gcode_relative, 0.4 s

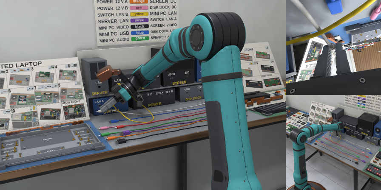R 733 136 61, 12 82 -56, -99 14 0, 10. Camera -426 499 415, 88 -42 -24, -44 -90 -4

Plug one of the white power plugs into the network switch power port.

G91 G1 X-14.9 Y-5.8 Z72.9 A0.1 B0.0 C-4.4 S0.0
